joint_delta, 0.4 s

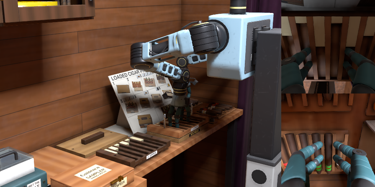R joints 50 53 -67 74 70 -74 -70, 504 -372 41, 0 0 -100, 1 100 0, 23, tips 19 -20 131, 19 19 131, -19 19 131, -19 -20 131. L joints 75 4 -113 94 -108 68 6, 330 -51 39, -1 0 -100, -1 -100 0, 76, tips 19 45 131, 19 -47 132, -19 -47 132, -19 45 132. Torso joints 864. Base. Camera -542 1417 617, 58 -78 -25, -80 -60 -1

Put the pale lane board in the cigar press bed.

R500500500501500500501501t500500501i500500500m500500500r500499499 L584583555635556562513511t500507499i500495499m500495498r500507499 B500500500
